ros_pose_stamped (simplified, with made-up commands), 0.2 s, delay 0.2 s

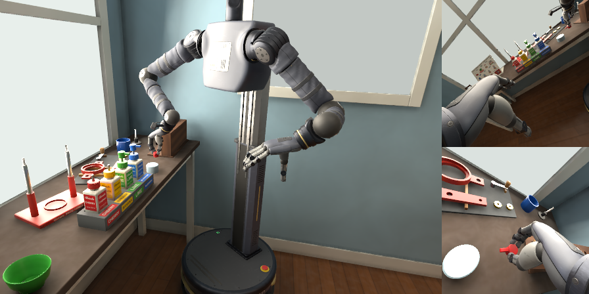R 265 -307 847, 0 0 -100, 26 -97 0, 18, tips 15 32 124, 24 64 125, 6 64 125, -10 41 58, -21 39 53. L 290 431 1015, 18 -19 -96, -65 72 -26, 96, tips 15 12 123, 21 -106 124, 4 -106 125, -13 -107 122, -28 -104 102. Base. Camera 904 925 1362, -62 -71 -33, -76 65 4
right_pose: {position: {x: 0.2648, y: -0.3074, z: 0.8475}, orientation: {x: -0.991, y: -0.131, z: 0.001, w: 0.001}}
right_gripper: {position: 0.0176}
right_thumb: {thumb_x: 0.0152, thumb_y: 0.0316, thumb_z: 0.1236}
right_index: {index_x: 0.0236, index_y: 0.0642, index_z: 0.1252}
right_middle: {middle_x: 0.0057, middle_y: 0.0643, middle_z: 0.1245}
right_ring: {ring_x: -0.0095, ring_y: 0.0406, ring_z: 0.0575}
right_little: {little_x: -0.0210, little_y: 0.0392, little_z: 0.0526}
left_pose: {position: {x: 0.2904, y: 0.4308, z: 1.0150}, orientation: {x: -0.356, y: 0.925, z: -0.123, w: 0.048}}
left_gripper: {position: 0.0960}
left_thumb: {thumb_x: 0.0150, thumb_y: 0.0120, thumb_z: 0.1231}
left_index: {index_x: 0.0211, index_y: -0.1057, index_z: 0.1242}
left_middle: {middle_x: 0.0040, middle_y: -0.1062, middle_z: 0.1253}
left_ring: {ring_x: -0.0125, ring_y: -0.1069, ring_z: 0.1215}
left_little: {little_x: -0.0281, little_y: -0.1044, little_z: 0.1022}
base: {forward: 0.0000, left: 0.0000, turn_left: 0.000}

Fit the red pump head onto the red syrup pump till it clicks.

right_pose: {position: {x: 0.2719, y: -0.3020, z: 0.8676}, orientation: {x: -0.990, y: -0.144, z: 0.002, w: 0.001}}
right_gripper: {position: 0.0032}
right_thumb: {thumb_x: 0.0179, thumb_y: 0.0582, thumb_z: 0.1126}
right_index: {index_x: 0.0217, index_y: 0.0499, index_z: 0.1202}
right_middle: {middle_x: 0.0053, middle_y: 0.0508, middle_z: 0.1187}
right_ring: {ring_x: -0.0105, ring_y: 0.0416, ring_z: 0.0565}
right_little: {little_x: -0.0210, little_y: 0.0402, little_z: 0.0516}
